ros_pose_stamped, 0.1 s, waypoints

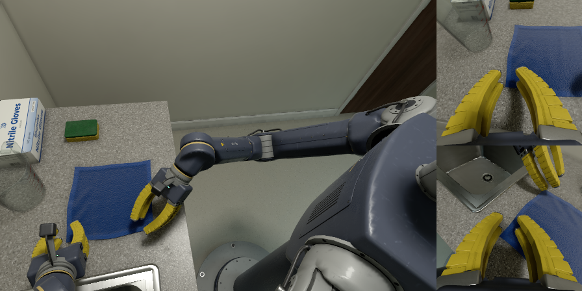R 406 253 960, 1 80 -60, 100 -1 0, 27. L 526 394 959, 69 -35 -63, -46 -89 0, 27. Camera 194 360 1662, 27 -51 -82, -76 -63 15
right_pose: {position: {x: 0.4064, y: 0.2533, z: 0.9604}, orientation: {x: -0.636, y: -0.628, z: -0.318, w: 0.315}}
right_gripper: {position: 0.0271}
left_pose: {position: {x: 0.5259, y: 0.3944, z: 0.9594}, orientation: {x: 0.878, y: -0.212, z: 0.416, w: 0.100}}
left_gripper: {position: 0.0270}

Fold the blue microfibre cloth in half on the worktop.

right_pose: {position: {x: 0.4078, y: 0.2529, z: 0.9551}, orientation: {x: -0.636, y: -0.628, z: -0.318, w: 0.315}}
right_gripper: {position: 0.0258}
left_pose: {position: {x: 0.5250, y: 0.3918, z: 0.9541}, orientation: {x: 0.879, y: -0.211, z: 0.416, w: 0.099}}
left_gripper: {position: 0.0258}
